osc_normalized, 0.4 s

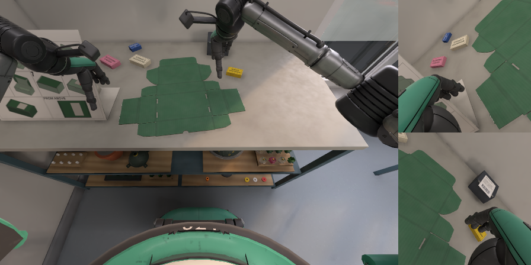R 612 -64 950, -5 -7 -100, 100 7 -6, 96, tips 15 -12 123, 21 106 124, 4 106 125, -13 107 122, -28 104 102. L 484 306 941, -6 6 -100, -100 -7 6, 96, tips 15 12 123, 21 -106 124, 4 -106 125, -13 -107 122, -28 -104 102. Base. Head 0 50. Camera 135 0 1267, 53 0 -85, 0 -100 0

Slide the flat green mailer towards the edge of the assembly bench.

[0.101, -0.300, -0.508, -0.082, 0.054, 0.072, -1.00, 0.000, 0.000, 0.000, 0.000, 0.000, 0.000, 0.000, 0.000, 0.000, 0.000, 0.000, 0.000, 0.000, 0.000, 0.000, 0.400, -0.143, -0.469, 0.091, 0.080, 0.084, -1.00, 0.000, 0.000, 0.000, 0.000, 0.000, 0.000, 0.000, 0.000, 0.000, 0.000, 0.000, 0.000, 0.000, 0.000, 0.000, 0.000, 0.000, 0.000, 0.000, 0.000]
